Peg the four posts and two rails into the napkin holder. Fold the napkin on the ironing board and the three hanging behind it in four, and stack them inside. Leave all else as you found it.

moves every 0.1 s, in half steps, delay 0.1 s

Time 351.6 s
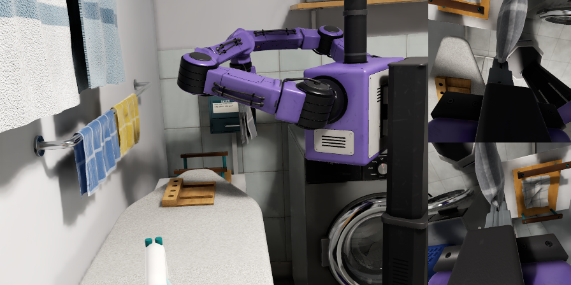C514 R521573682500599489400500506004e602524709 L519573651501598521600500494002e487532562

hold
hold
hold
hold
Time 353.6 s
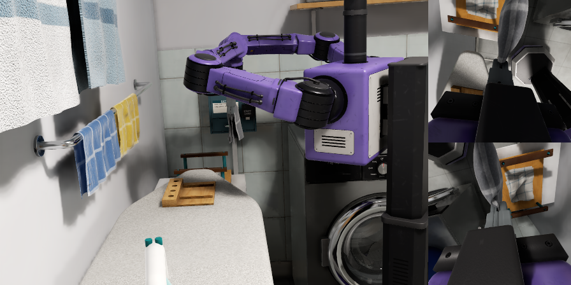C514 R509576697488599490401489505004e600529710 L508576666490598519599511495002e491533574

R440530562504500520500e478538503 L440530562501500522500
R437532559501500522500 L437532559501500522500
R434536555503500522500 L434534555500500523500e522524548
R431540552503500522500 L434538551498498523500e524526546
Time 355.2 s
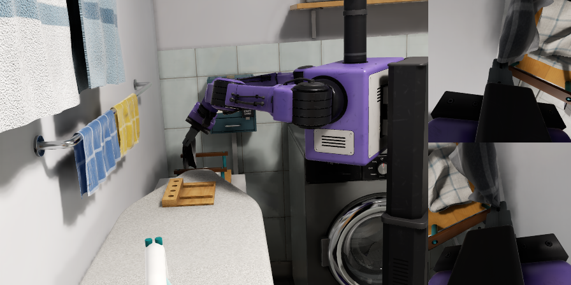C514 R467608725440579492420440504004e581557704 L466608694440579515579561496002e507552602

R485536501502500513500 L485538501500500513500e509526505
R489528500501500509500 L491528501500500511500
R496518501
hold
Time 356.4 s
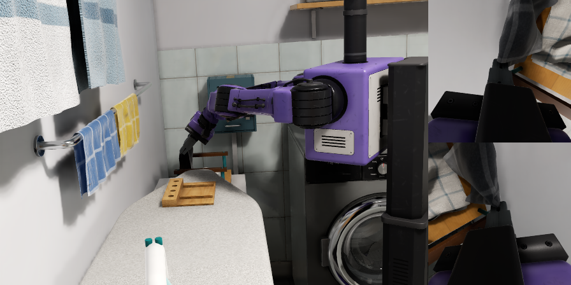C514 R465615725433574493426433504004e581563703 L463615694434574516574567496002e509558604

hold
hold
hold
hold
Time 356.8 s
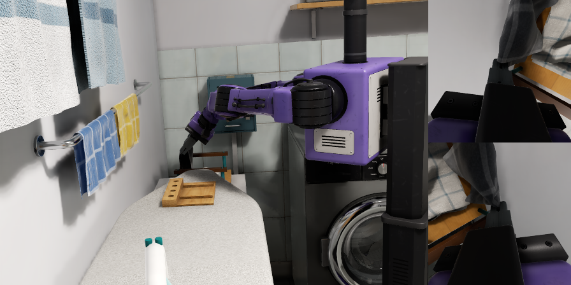C514 R465615725433574493426433504004e581563703 L463615694434574516574567496002e509558604

hold
R494506500501500503500 L496506499499500502500
R489512500502502505500 L492512499500500506500
R487518500503502510500 L487518500500498511500
R487522500502502511500 L487522502500498513500
R489524500502502511500 L489524500500498513500
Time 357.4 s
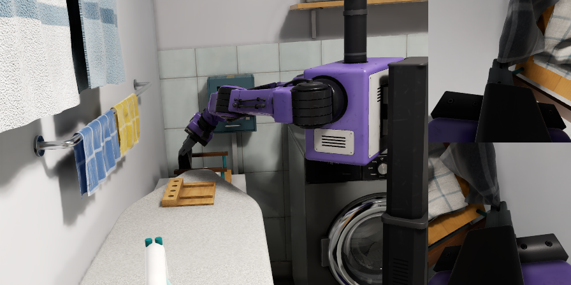C514 R463616725431572494428431504004e580564703 L462616694432572516572569496002e510559604

R494524500503502510500 L493524502499500510500
R498524499504502508500 L498524499499498508500
R503524499504502506500e514516507 L504524499498498506500
R513524500502502505500 L513522498
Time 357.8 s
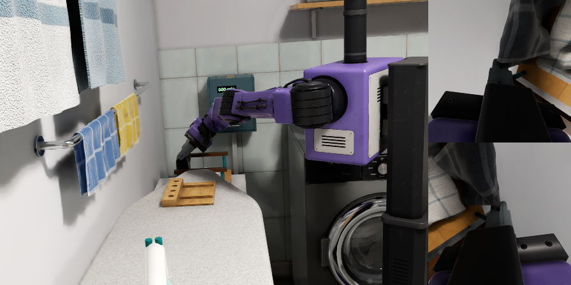C514 R462621725426568496432426503004e581567703 L460621694427567514567574497002e513562606

R522522499 L522522499497498503500
R530520500501502503500 L530522500497496503500
R533520497 L534522499
R535522497 L533522497497496501500
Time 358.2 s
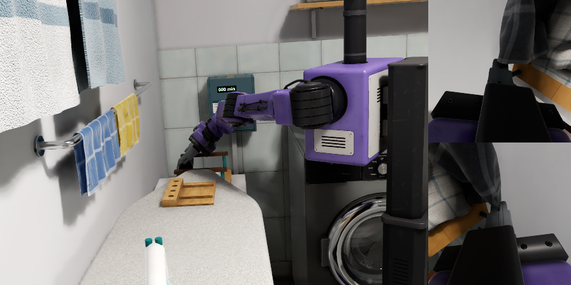C514 R464624725425566498434425503004e585569706 L463624694426566513566575496002e515564608

R534522499500502500500 L535522497
R535524497 L535524497
R535524497 L535526497498498499500
R537526498 L537526498
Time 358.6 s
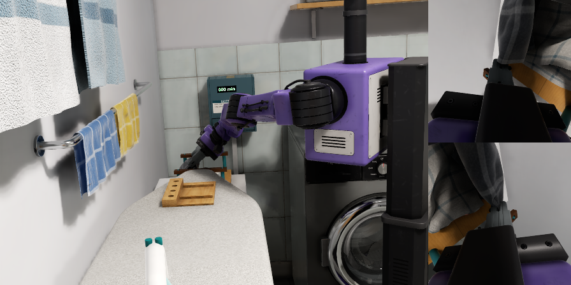C514 R470628725425566499434425503004e592568710 L469628694425565510565576497002e517566609

R537526498502500501500 L539524499
R537526498 L537522498
R537522498 L535524497e506514502
R535522497 L535524497
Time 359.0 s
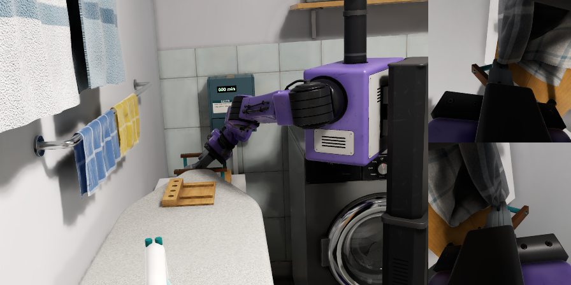C514 R478633725424565500435424503004e597567713 L477632693425566509566575497002e519567610

R533522497e530502510 L534524499
R533522497e528506510 L532520499
R533520497 L532520499501502503500
R532520499497498501500 L532520499
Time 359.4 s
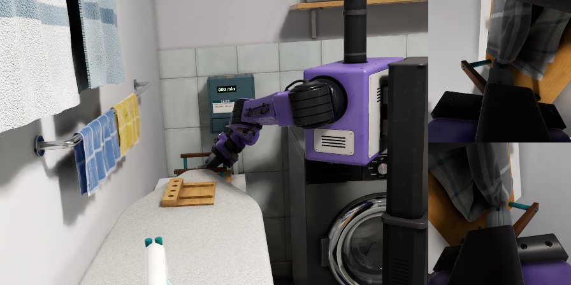C514 R484636724424565500435424503004e603568715 L483636693425566509566575497002e521570610

R532520499 L532520499
R530518498497498501500 L530520498502502501500
R528518499497498501500 L528518499
R522516497 L522514499502502501500
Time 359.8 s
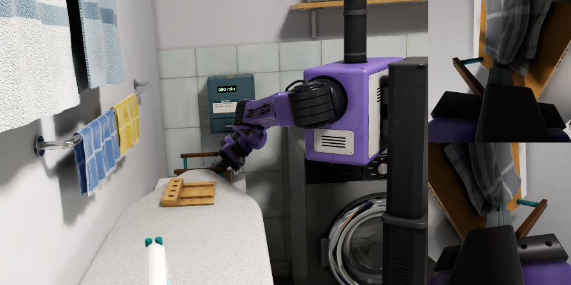C514 R489639724424565499435424503004e608568717 L488639693424565510565576497002e522571610

R517512500499498502500 L517510500502502501500
L511508500
hold
hold
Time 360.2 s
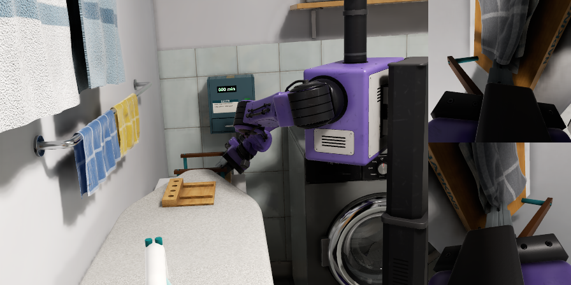C514 R493641724423564497436423503004e611570717 L492641693424564512564576497002e523571610

hold
R498500499500500500510 L497498501500500500510
R496496499500500500519 L496494501500500500520
R494492500 L494492500
R494492500500500500509 L492492499500500500510
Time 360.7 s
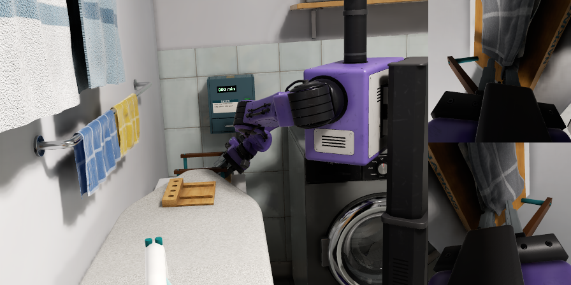C514 R493641724423564497436423503022e611569717 L492641693424564513564576497022e522571610

R493490502 L492490499
R494490500 L494490500
R497492501 L498494499
R503498499 L503498499
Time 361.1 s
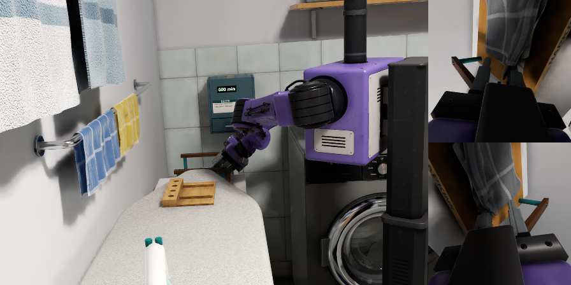C514 R492639724423564497436423503031e610569717 L491639693424564513564576497032e521569610

R508498501 L507498498
R513496500 L511496500
R515494501 L515494501
R516494497 L517492500
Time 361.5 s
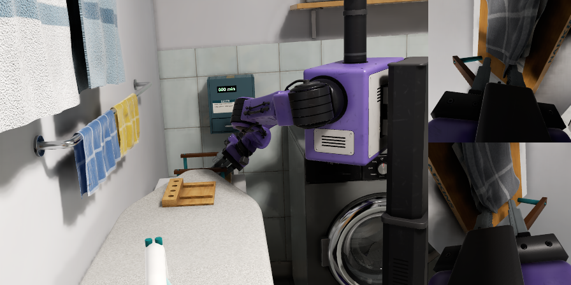C514 R493638724423564497436423503031e611568718 L492638692424564513564576497032e521569610

R522490497 L523490500e498496499
R531486496 L530486498e496496499
R537484496 L539486497
R539484499 L539484499
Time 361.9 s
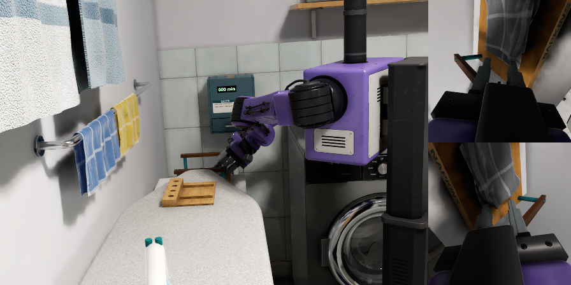C514 R497636724423564497436423503031e615565719 L496636692424564513564576497032e520568610

R526488498 L528490499
hold
R501502498
hold
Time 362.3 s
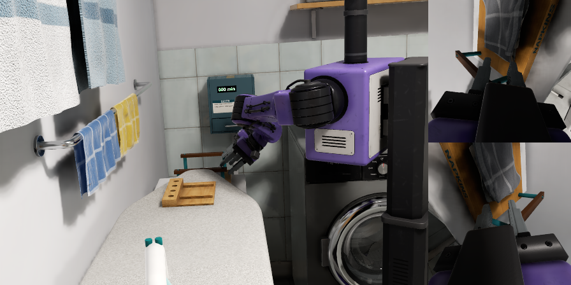C514 R503633723423564497436423503031e621563720 L501633692424564513564577497032e521567611

L498502499
R502500501 L500500500
R504490499 L503490499
R504478499 L504478499
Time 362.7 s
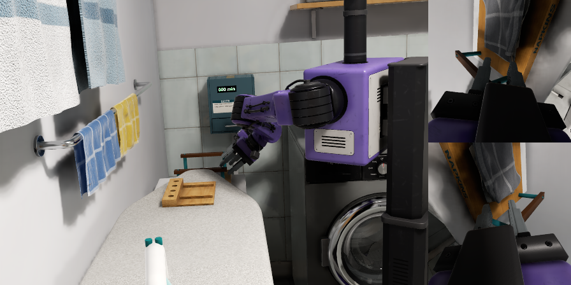C514 R502634723423564497436423503031e621563720 L501633692424564513564576497032e521567611

R507462498e520486503 L509462499499500502500
R509448499e527484503 L511448500
R511434500501502503500e533478503 L513436500499498502500
R511424500e531476502 L511426500499498502500
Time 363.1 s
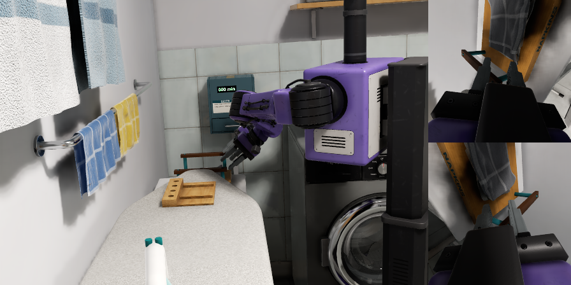C514 R503629723423564497436423503031e624561720 L502629692424564512564577497032e520563610

R511418498501506503500 L506416494499502504500
R514410496501512503508 L499408485499508504508e466444482
R519400494501524503500 L487400470498518506500e439434456
R525394490503536503500 L478396454498530506500e418430431
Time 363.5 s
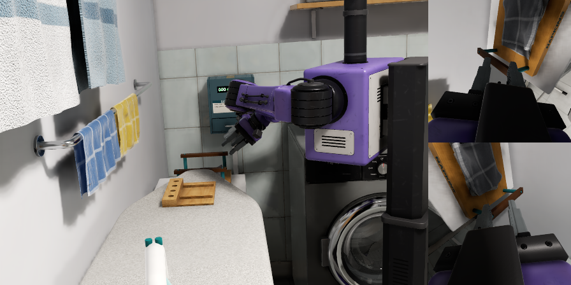C514 R506614723422563500437422504031e630556720 L504614692423563513563578496032e516554609

R531396485503544503500 L468396446498538506500e412426412
R534402480502546505500 L466402446499540504500e416438401
R536412476502542505500 L465414450499538504500e428454401
R536424476503540503500 L466426457499534504500e442466406
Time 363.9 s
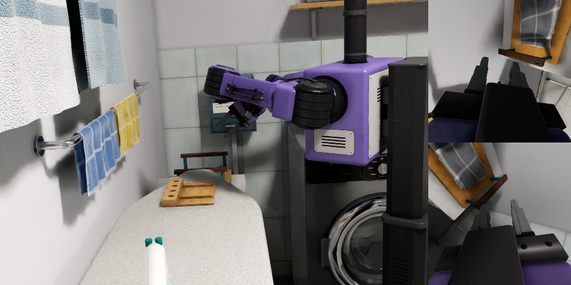C514 R512593721423561521442421519039e637552720 L499593683426560529557580482040e501542594

R534432474504538501500 L466432463499532504500e451476409
R534438469502538501500 L468436465499532504500e459482412
R534442463502536501500 L468440465499530504500e463490411
R533448459502534501500 L468446465501530504500
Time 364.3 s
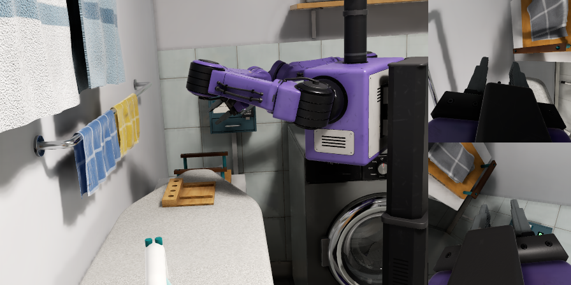C514 R518579716430559540450419531039e637548720 L493579675432559544550581469040e491537577

R532456458503532499500 L470454471501528503500
R528464461503530499500 L472462476501526503500
R523476465501526498500 L479474482499522502500
R516484474501520498500 L484484486499516502500
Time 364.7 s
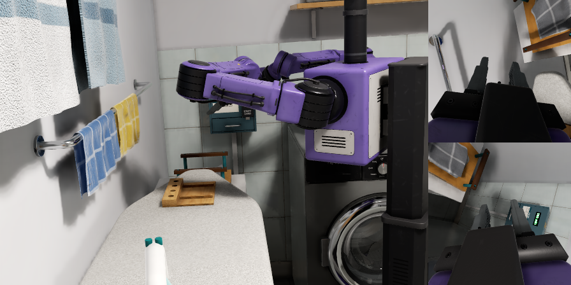C514 R524570709439557555458418539039e631542719 L488570669440557556542582461040e486536562

R510494484 L490492492500510500500
hold
hold
R500504500
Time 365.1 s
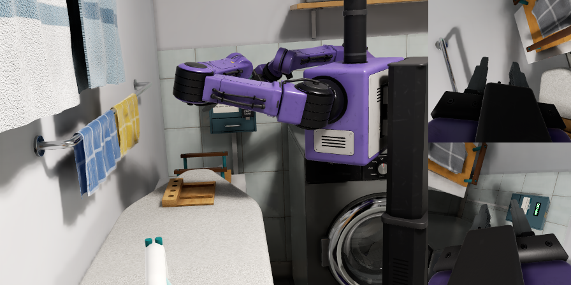C514 R527567705444557560461418542039e627539719 L485567667445557561539582458040e485537556

hold
hold
hold
B500500502
B500500510
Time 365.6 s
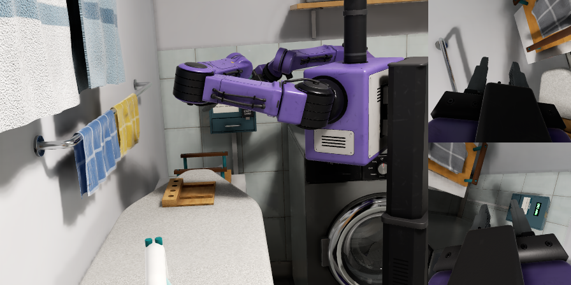C514 R527567705444558560461418542039e627539719 L485567668445557561539582458040e485537556

B500500522
R499502497 L499502497 B500500535
B500500546
R497502497 L498502495 B500500556
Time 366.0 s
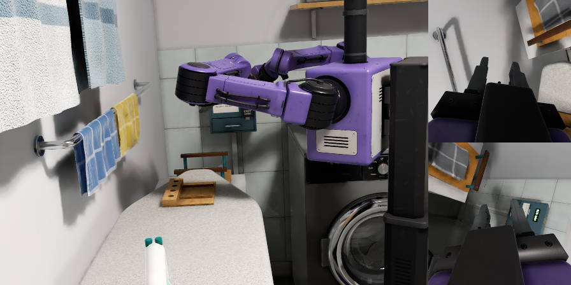C514 R520567701441558557459418540039e620539720 L481567661441557557541582460040e487537549

B500500564
R499502497 B500500571
L501502498 B500500576
B500500579
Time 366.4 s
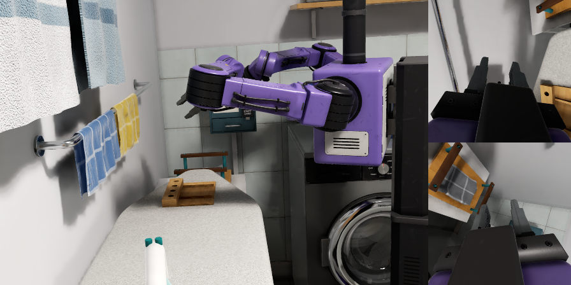C514 R503567686433558547453418533039e595538720 L471567641433557548547582467040e496537528

B500500580
L501502498 B500500580
R500500500 B500500578
B500500574
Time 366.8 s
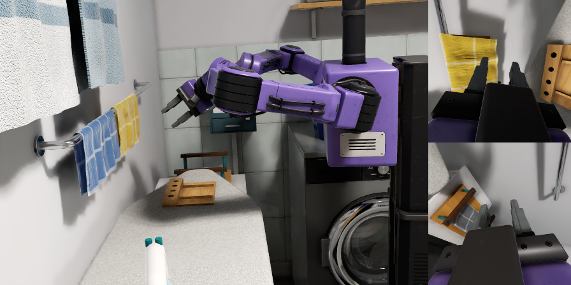C514 R481568656423558528446418520039e564538714 L462567604423557529554582480040e513537504

B500500568
B500500561
L501502503 B500500552
R501502503 B500500542
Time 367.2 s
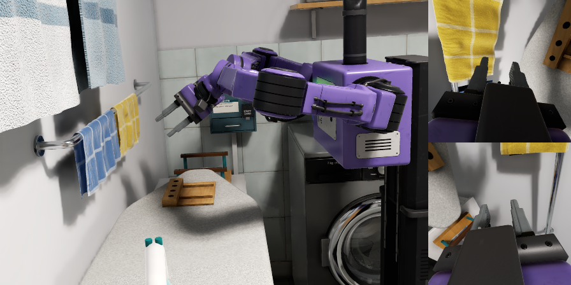C514 R470567629419558512443418509039e540538703 L462567574419557513557582491040e532537487

B500500530
R501502504 L499502504 B500500518
B500500507
R501502504
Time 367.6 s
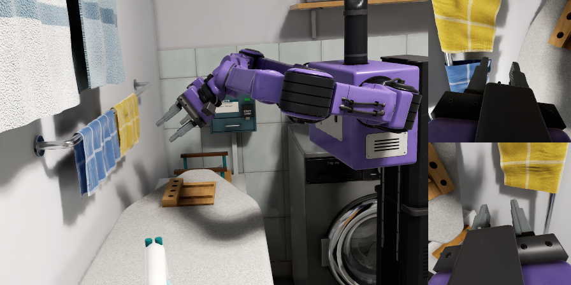C514 R466567616418558504442418503039e529538696 L464567560418557505557582497040e541537481

hold
hold
L500502500
hold
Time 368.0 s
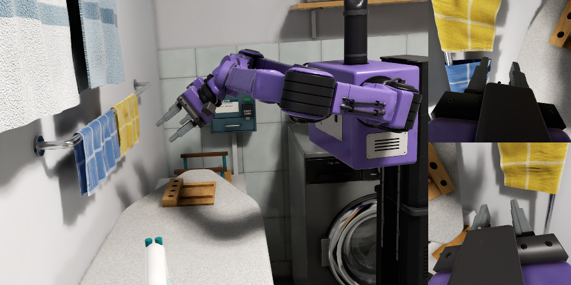C514 R466567617418558504442418503039e529538697 L464567561418557505557582497040e541537481

hold
R497500501499500502500 L497500501499500502500
R487488500501500509500 L487488502501500509500
R475474500500500517500 L474474502501500515500
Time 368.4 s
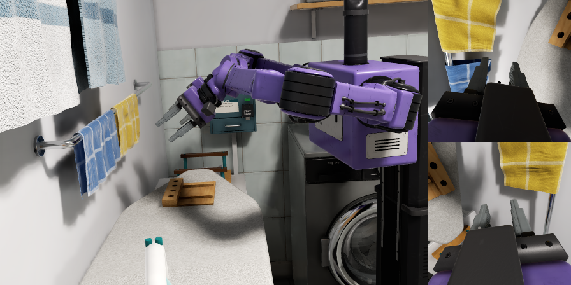C514 R466567617418558504443418503039e529538697 L463567561418557505557582497040e541537481

R468464501501500522500 L466464501501500522500
R463462502502502524500 L463462502500500523500
R465462503502502524500 L465462503502500524500
R466464501502502524500 L465462505502500524500e494506506
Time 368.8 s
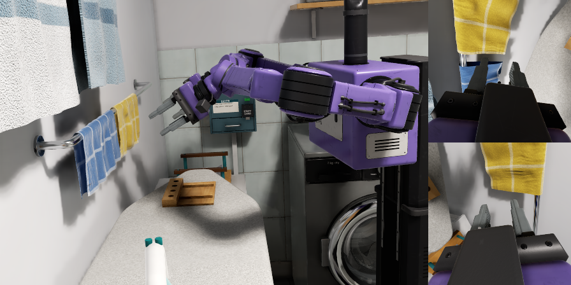C514 R461561617412547505453412503039e529538696 L458562561412547505547588497040e541537482

R466468501502500524500 L465466503502500526500e494508504
R466474501502500526500 L468472501502502526500e494512504
R468476501502500526500 L468476501502500526500e495510502
R468478501502500526500 L470478502502500526500e491514507
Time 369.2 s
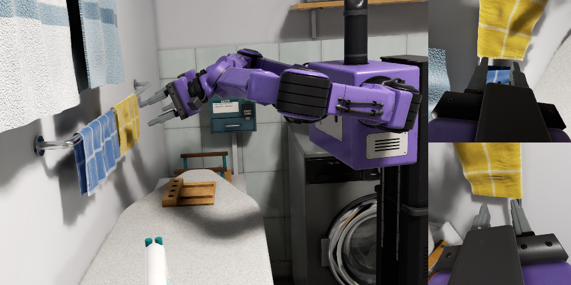C514 R455555617406533506467406502039e528538695 L451555562406533505533594498040e540538483

R468478501502500526500 L472478503502500526500
R470480502502500524500 L472478501500500523500
R480486502500498517500 L482486502500500517500
hold
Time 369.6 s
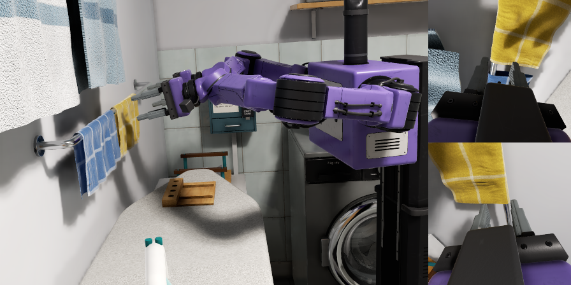C514 R449551617402518506482402501039e527539694 L446550562402518506518598499040e538540484

L500500500
hold
hold
hold
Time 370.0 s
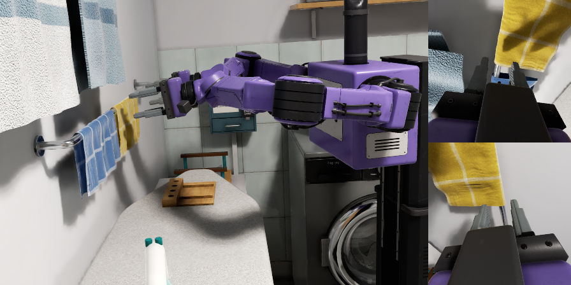C514 R448549618401514505486401501039e527540695 L445549562401514505514599499040e538541485

hold
R492504499501500509500 L494502500499500496500
R485508499502500520500 L487500500500500489500
R479512499502500526500 L483500500500500487500
R478512501501500528500 L482502502501500485500
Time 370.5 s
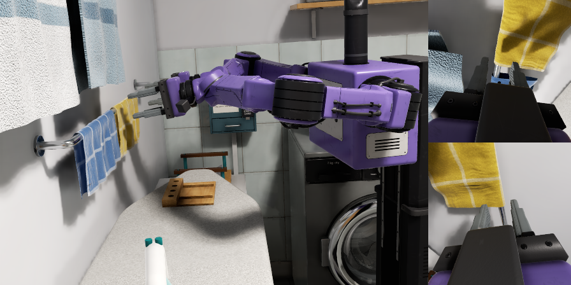C514 R447550617401511505489401500039e526541694 L444549562401515505515599499040e538540485

R480510502501500528500e489526494 L482504502498500487500
R481508500501500528500e488524492 L485500501498500487500
R483510500501500528500 L485500501498500487500
R481510500502500526500 L485502501500502487500
